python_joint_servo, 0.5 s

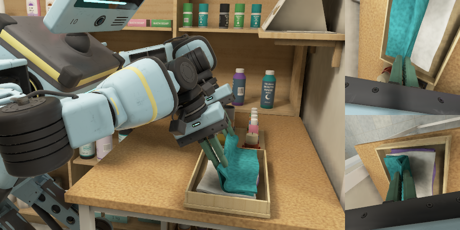R joints 130 48 -83 114 -108 82 -24, 577 -198 96, 48 8 -87, -87 0 -49, 6. L joints 139 18 -94 100 -107 78 -7, 582 6 98, 50 -10 -86, -87 0 -50, 4. Torso joints 273. Base. Camera 620 -892 397, -20 94 -27, 98 22 2
right.servo_j([2.262, 0.843, -1.450, 1.994, -1.883, 1.434, -0.426])
right.gripper.move(0.006)
left.servo_j([2.419, 0.311, -1.644, 1.742, -1.860, 1.366, -0.120])
left.gripper.move(0.004)
torso.move(0.273)
base.move(0.000, 0.000, 0.000)

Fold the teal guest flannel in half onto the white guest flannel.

right.servo_j([2.209, 0.896, -1.476, 2.142, -1.995, 1.416, -0.323])
right.gripper.move(0.007)
left.servo_j([2.392, 0.329, -1.685, 1.886, -1.969, 1.371, 0.020])
left.gripper.move(0.001)
